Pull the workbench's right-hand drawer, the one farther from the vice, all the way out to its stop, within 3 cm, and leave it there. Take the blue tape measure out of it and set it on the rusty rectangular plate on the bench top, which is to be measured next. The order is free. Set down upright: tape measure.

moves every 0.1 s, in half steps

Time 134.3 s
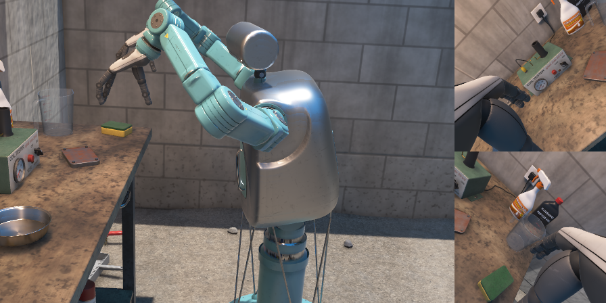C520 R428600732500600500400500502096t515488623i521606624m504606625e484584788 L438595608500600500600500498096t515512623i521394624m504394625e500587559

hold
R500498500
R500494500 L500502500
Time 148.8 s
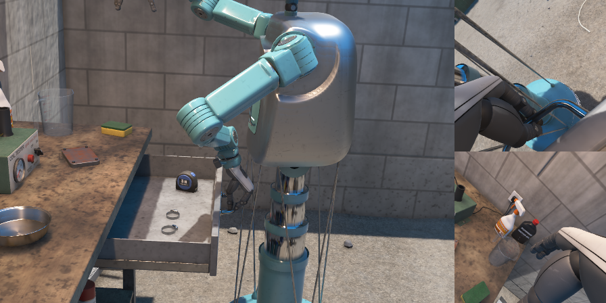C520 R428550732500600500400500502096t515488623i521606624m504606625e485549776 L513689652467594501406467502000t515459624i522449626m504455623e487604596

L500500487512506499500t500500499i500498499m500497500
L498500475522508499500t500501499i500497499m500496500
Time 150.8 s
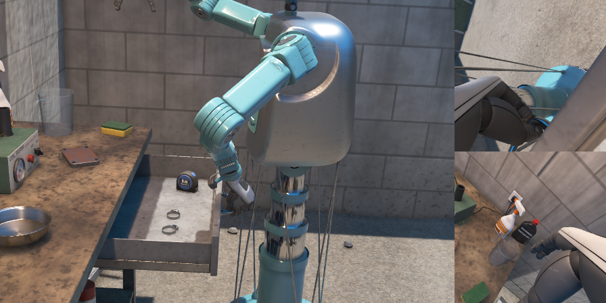C520 R427550732500600500400500502096t515488623i521606624m504606625e485548776 L514689643470588536405467502000t514460625i518452623m504451623e500597572

L565498497500500496500
L561498497500500496500
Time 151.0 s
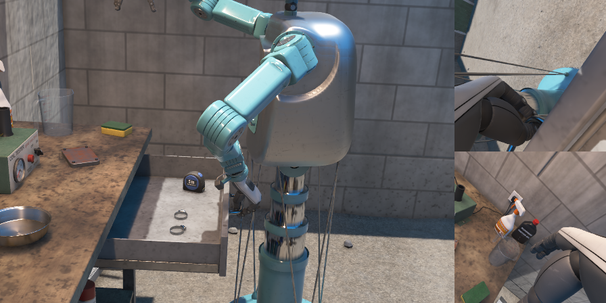C520 R428550732500600500400500502096t515488623i521606624m504606625e485548776 L520689643472589536405469503000t513457624i521452624m505451623e501599571

L549498499t508462478i498522487
L543498498
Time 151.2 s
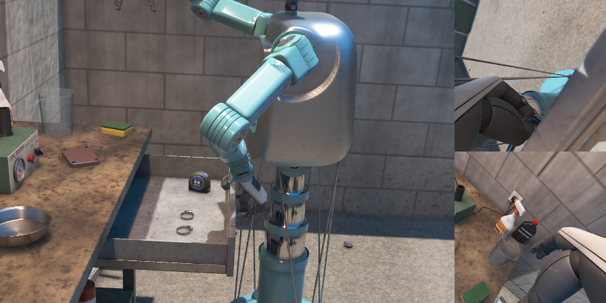C520 R428550732500600500400500502096t515488623i521606624m504606625e485548776 L524689643472589536405469503000t513457624i521452624m505451623e503600571

L537498497502500496500
L531498499t508461477
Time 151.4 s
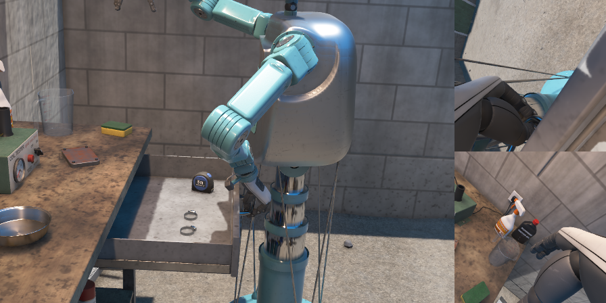C520 R428550732500600500400500502096t515488623i521606624m504606625e485548776 L526689643473589537405470503000t513458624i521452624m505451623e504601570

L522498499
Li498522486
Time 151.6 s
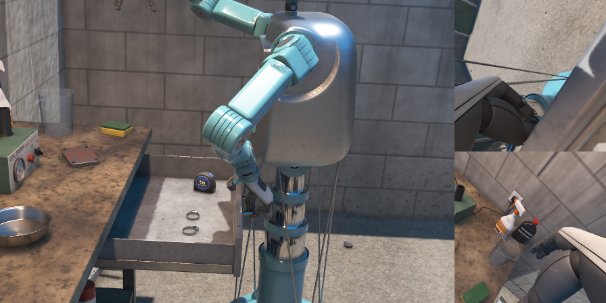C520 R428550732500600500400500502096t515488623i521606624m504606625e485548776 L528689643473589537405470503000t513457624i521452624m505451623e504601570

Lt509461477
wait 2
Lt504479491i499511494m500504498
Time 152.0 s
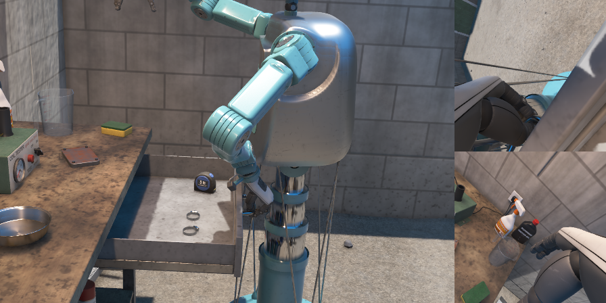C520 R428550732500600500400500502096t515488623i521606624m504606625e485548776 L528689643473589537405470503000t513458624i521453623m505451623e504601570

L509498500t499500500i500500501m500501500
L507498499t500501500i501500500m500499500
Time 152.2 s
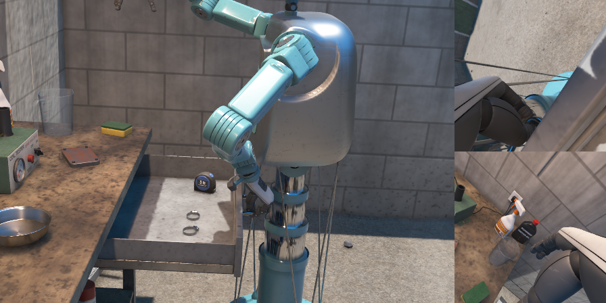C520 R428550732500600500400500502096t515488623i521606624m504606625e485548776 L528689643474589537404471503000t513461625i519451624m505451623e504601570

L503498499t500500499i502500500m500498500
L500498500t500500499i501498499m500497500
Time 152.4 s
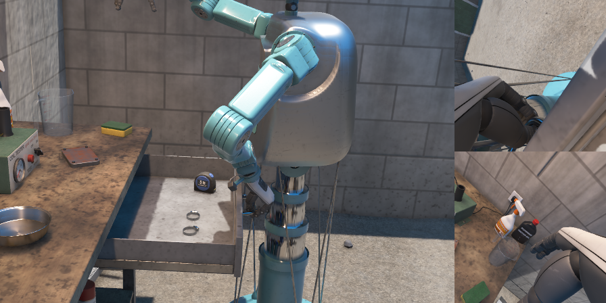C520 R428550732500600500400500502096t515488623i521606624m504606625e485548776 L528689643474589537404471502000t513462624i521451624m505449623e504601570

L498496499t500500499m500497500
L503484495t501508500i500490501m500489501
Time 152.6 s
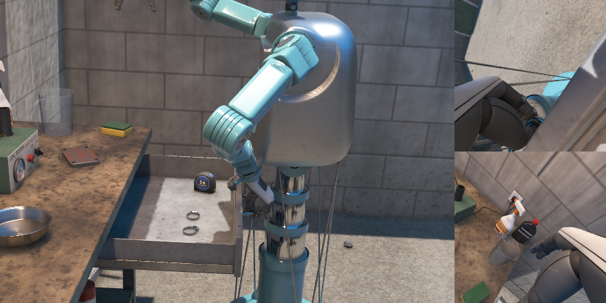C520 R428550732500600500400500502096t515488623i521606624m504606625e485548776 L528689643474589537404471502000t513462624i521449623m505446624e504601570

L508468488498498499500t502515500i500485502m499482501
L508448482500496491500t502512500i500486501m499482500
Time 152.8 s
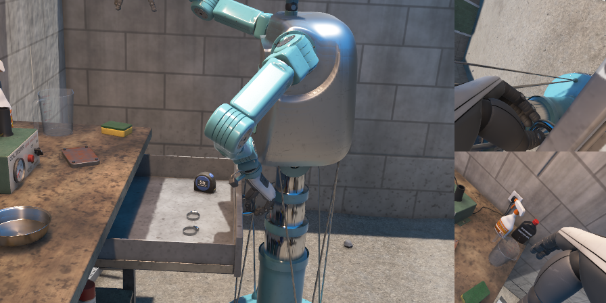C520 R428550732500600500400500502096t515488623i521606624m504606625e485548776 L529684641474590536404472502020t514471624i521439625m505434624e505599568

L504436478499492482500t501506500m499491501e521458459
L498426477498486475500i500496500m499501501e526452457
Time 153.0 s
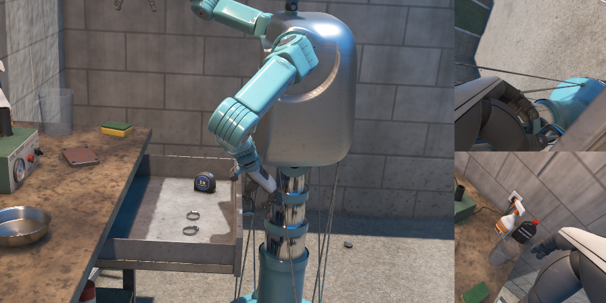C520 R428550732500600500400500502096t515488623i521606624m504606625e485549776 L530677638480591535402479498028t515475624i521434625m504428625e507594564

L488420479497480472500
L463422489498474475500t500499500
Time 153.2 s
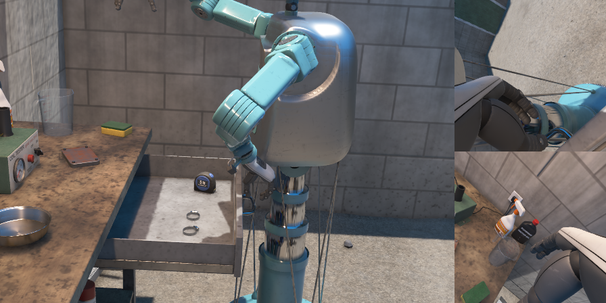C520 R428550732500600500400500502096t515488623i521606624m504606625e485548776 L528669636486593533401489491027t515475624i521433625m504432625e510589560

L441434504497470479500
L423456519496466485500
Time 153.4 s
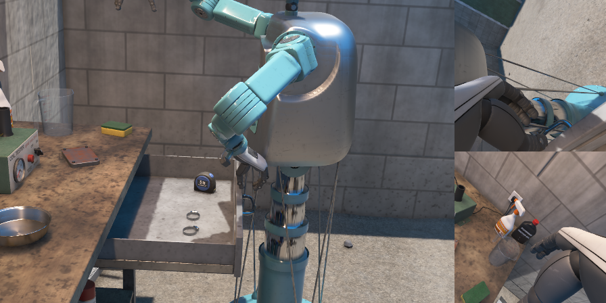C520 R428550732500600500400500502096t515488623i521606624m504606625e485548776 L522663637489595531402495480026t515474624i521433625m504432625e510584558

L414478533496464489500t500501500i500499500
L421490547496462494500
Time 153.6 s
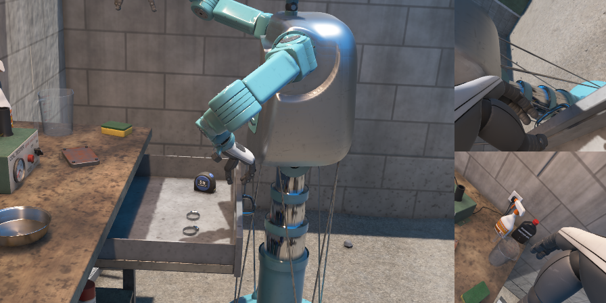C520 R428550732500600500400500502096t515488623i521606624m504606625e485548776 L513661641488595528406498467027t515474624i521433625m504432625e507583559

L432496561497462497500t500503500i500496500m500497500e455506534
L447498570496462498500e452510542
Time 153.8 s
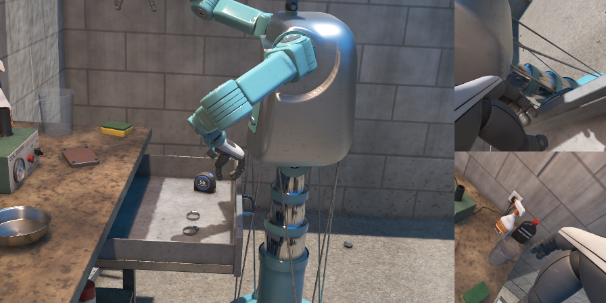C520 R428550732500600500400500502096t515488623i521606624m504606625e485548776 L506661647486596525411499454030t515476624i521431625m504431625e503584563

L461500579497462501500t500503500i500497500m500497500e455516545
L472500584499462502500t500504500i500496500m500496500e458520549
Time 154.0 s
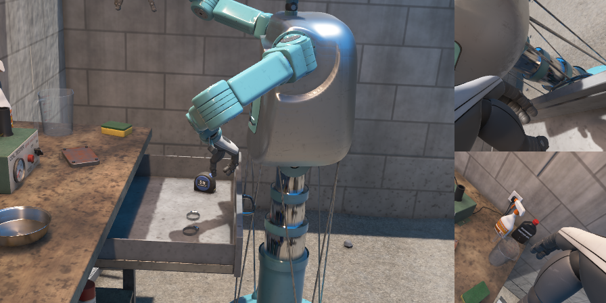C520 R428550732500600500400500502096t515488623i521606624m504606625e485548776 L502661656483596521418498443033t515477624i521429625m504429625e498585568

L482500586499462502500i500497500
L489500590500462500500t500505500i500495500m500495500
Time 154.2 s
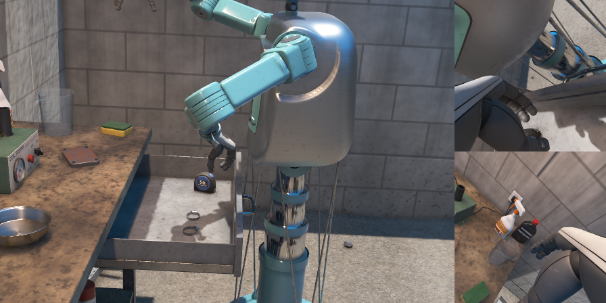C520 R428550732500600500400500502096t515488623i521606624m504606625e485548776 L500661665480596518427497432038t515480624i521427625m504427625e493588573

L494500594502462501500t501503500i500498500m500497500
L496500599502462501500t501505500i500495500m500495500
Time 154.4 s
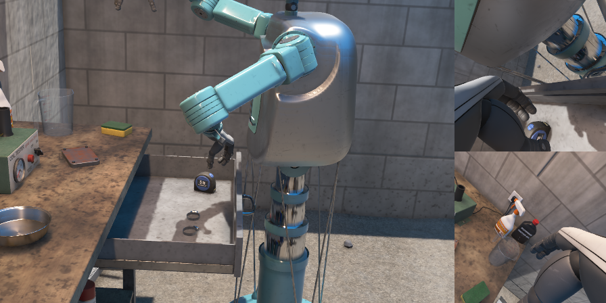C520 R428550732500600500400500502096t515488623i521606624m504606625e485548776 L499661674477596515436497423042t515482624i521425625m504424625e490592580

L497500602502462501500t500503500i500498500m500498500
L496508604501464498500t500506500i500494500m500495500
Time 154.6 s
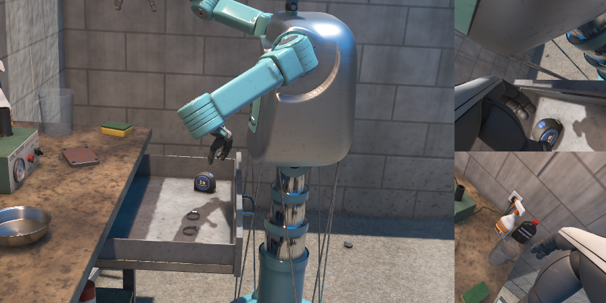C520 R428550732500600500400500502096t515488623i521606624m504606625e485548776 L499661685476596513447498415047t515484624i521422625m504422625e488598588

L492516602502466496500
L489532585503474497500
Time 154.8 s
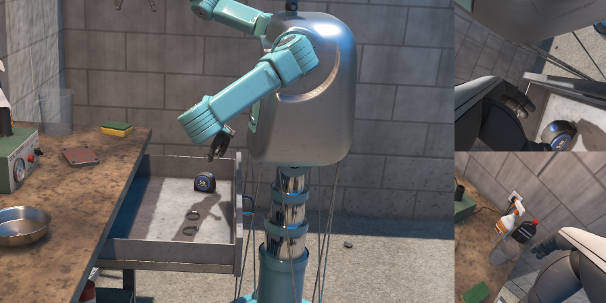C520 R428550732500600500400500502096t515488623i521606624m504606625e485548776 L498663696476597511457499410053t515487624i521419625m504419625e488605597

L488544563503480499500
L488546536
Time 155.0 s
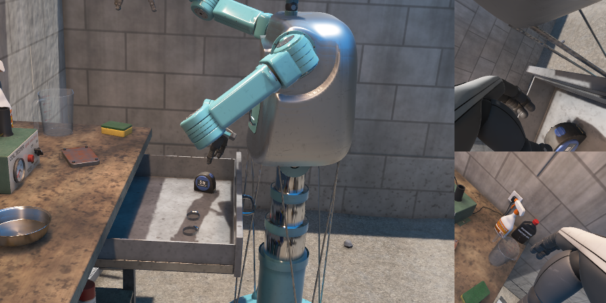C520 R428550732500600500400500502096t515488623i521606624m504606625e485548776 L497668702476597510463500407055t515488624i521418625m504419625e489610604

L491538515500496500500
L494522504
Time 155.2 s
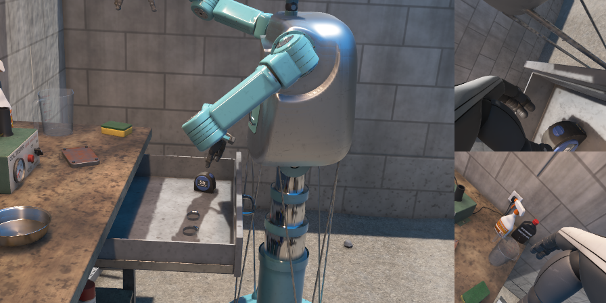C520 R428550732500600500400500502096t515488623i521606624m504606625e485548776 L496671703476597509464500407055t515488624i521418625m504419625e490612606

L498508499
hold
hold
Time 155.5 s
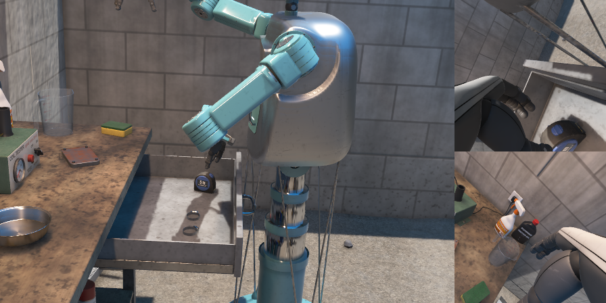C520 R428550732500600500400500502096t515488623i521606624m504606625e485548776 L496672703476597509464500407055t515488624i521418625m504419625e490612606

hold
L493516501500498500500
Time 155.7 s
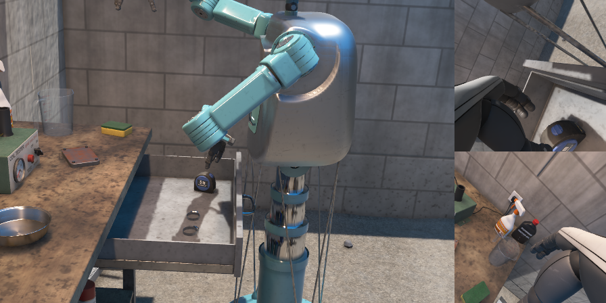C520 R428550732500600500400500502096t515488623i521606624m504606625e485548776 L495672703476597509464500407055t515488624i521418625m504419625e490612606

L488534503
L485550504500496500500
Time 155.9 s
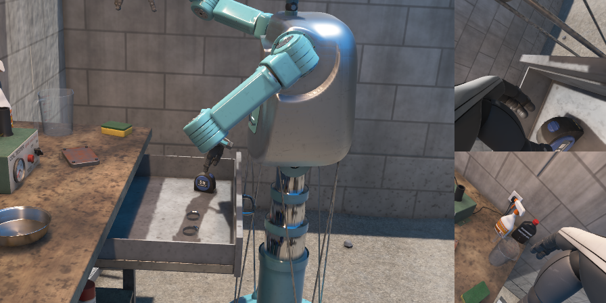C520 R428550732500600500400500502096t515488623i521606624m504606625e485548776 L494676703476597509465500406055t515488624i521418625m504419625e491613607

L483558503
L485554504
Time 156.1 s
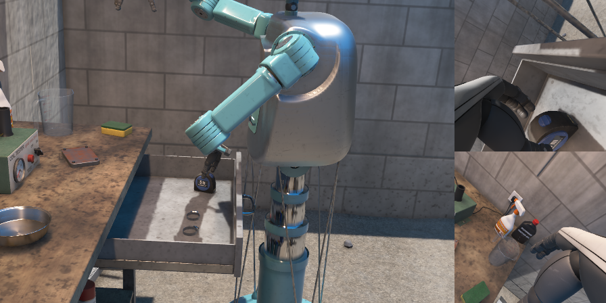C520 R428550732500600500400500502096t515488623i521606624m504606625e485548776 L492683703476597509466500406055t515488624i521418625m504419625e492615608

L487546505
L489536504
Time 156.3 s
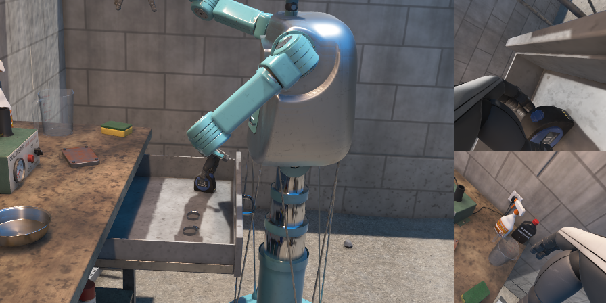C520 R428550732500600500400500502096t515488623i521606624m504606625e485548776 L491687704476597509466500406055t515488624i521418625m504419625e493616610

L493528501
L497516501
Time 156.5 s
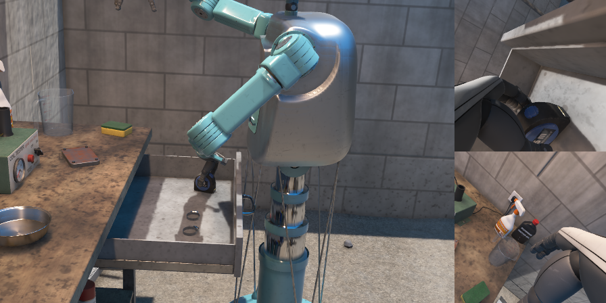C520 R428550732500600500400500502096t515488623i521606624m504606625e485548776 L490690704476597509466500406055t515488624i521418625m504419625e493617611

hold
hold
Lt500496500i500503500m500503500
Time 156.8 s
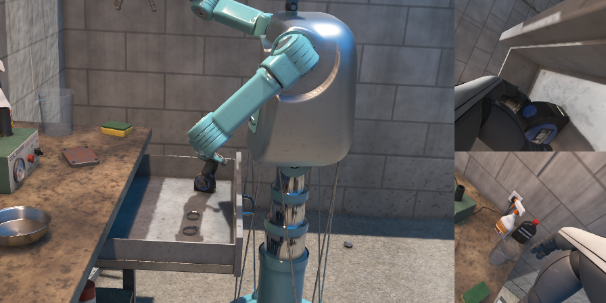C520 R428550732500600500400500502096t515488623i521606624m504606625e485548776 L490690704476597509466500406055t515488624i521418625m504419625e493617611

Lt500494500i500505500m500505500
Li500505500m500505500
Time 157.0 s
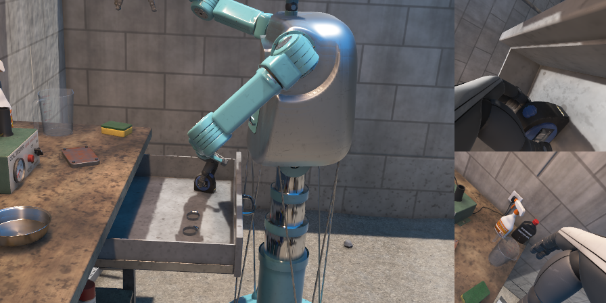C520 R428550732500600500400500502096t515488623i521606624m504606625e485548776 L490690704476597509466500406047t515484624i521422625m504422625e493617611

Lt500495500i500505500m500505500
Lt500496500i500504500m500505500
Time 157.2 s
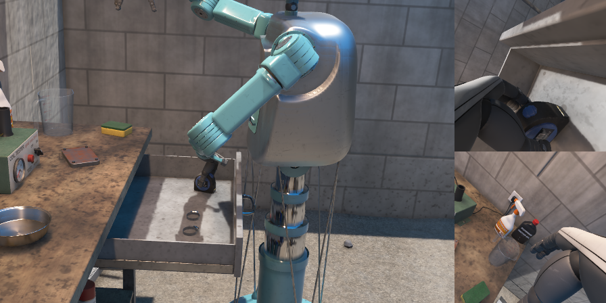C520 R428550732500600500400500502096t515488623i521606624m504606625e485548776 L490690704476597509466500406042t515482624i521424625m504425625e493617611

Li500504500m500505500
Lt500497500i500504500m500505500
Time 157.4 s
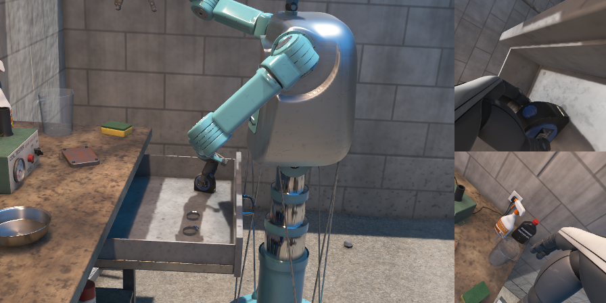C520 R428550732500600500400500502096t515488623i521606624m504606625e485548776 L490690704476597509466500406037t515480624i521427625m504428625e493617611

Lt500497500i500504500m500505500
Lt500496500i500504500m500505500
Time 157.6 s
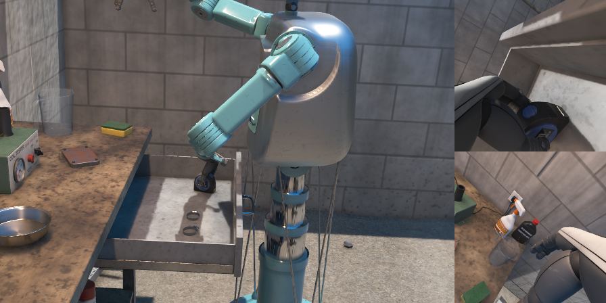C520 R428550732500600500400500502096t515488623i521606624m504606625e485548776 L490690704476597509466500406033t515478624i521429625m504431626e493617611

Li500504500m500501500
Lt500496500i500504500
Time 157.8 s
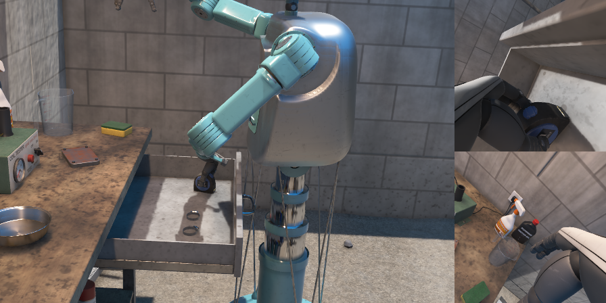C520 R428550732500600500400500502096t515488623i521606624m504606625e485548776 L490690704476597509466500406030t515477624i521432625m504432626e493617611

Lt500501500i500504500
Lt500493499i500504499m501504499
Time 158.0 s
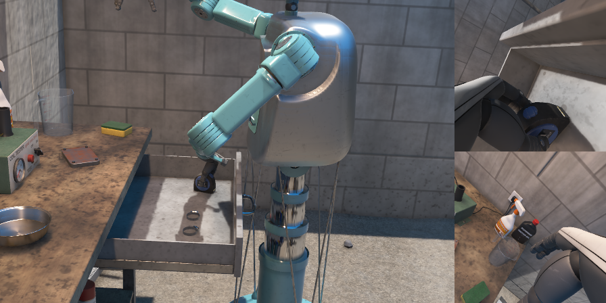C520 R428550732500600500400500502096t515488623i521606624m504606625e485548776 L490690704476597509466500406030t515477624i521433625m504431625e493617611

Lt502477494i499513496m501509497
Lt504463486i499522492m501513495
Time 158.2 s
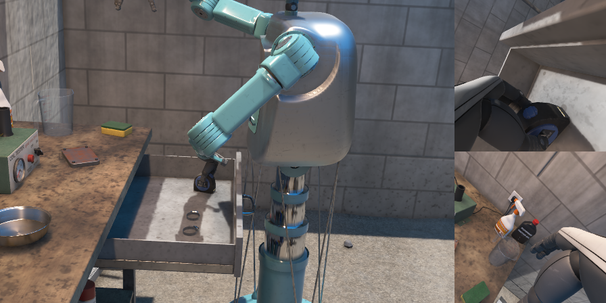C520 R428550732500600500400500502096t515488623i521606624m504606625e485548776 L490690704476597509466500406027t515475624i521433625m504433625e493617611

Lt505460482i499524490m500514494
Lt504460482i499526489m500516494
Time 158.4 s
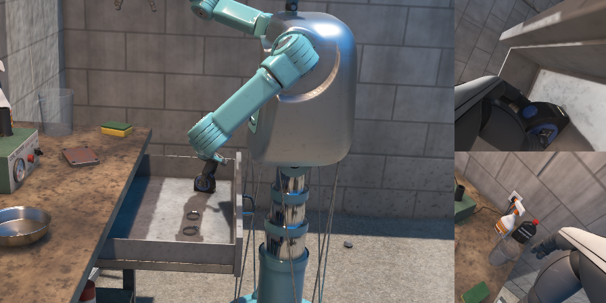C520 R428550732500600500400500502096t515488623i521606624m504606625e485548776 L490690704476597509466500406025t516474624i521433625m504433625e493617611

hold
hold
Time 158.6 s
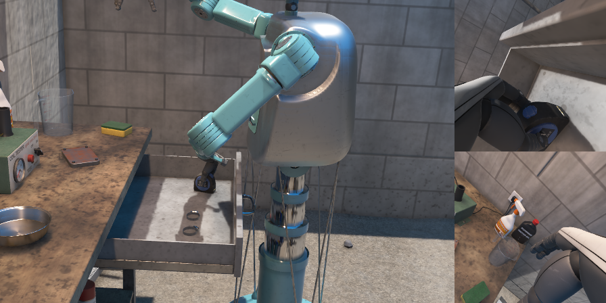C520 R428550732500600500400500502096t515488623i521606624m504606625e485548776 L490690704476597509466500406025t516474624i521433625m504433625e493617611

hold
hold
L503486499
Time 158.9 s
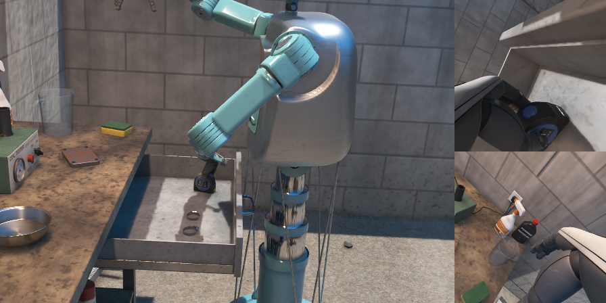C520 R428550732500600500400500502096t515488623i521606624m504606625e485548776 L490690704476597509466500406025t516474624i521433625m504433625e493617611

L503470497
L502450496
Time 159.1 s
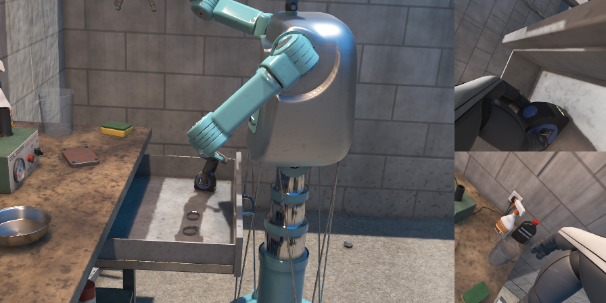C520 R428550732500600500400500502096t515488623i521606624m504606625e485548776 L491687704476597509466500406025t516474624i521433625m504433625e493617610

L498436495500498500500
L482422492500494500500
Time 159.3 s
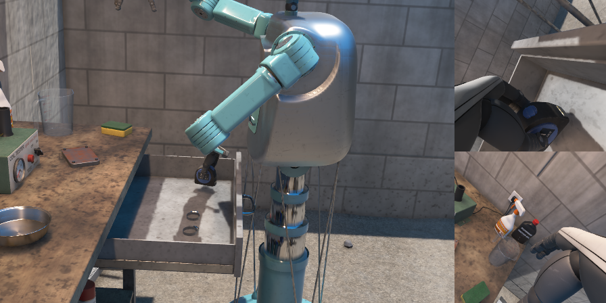C520 R428550732500600500400500502096t515488623i521606624m504606625e485548776 L490681703476597509466500406025t516474624i521433625m504433625e492615608

L465416486500490500500
L445416481500484500500
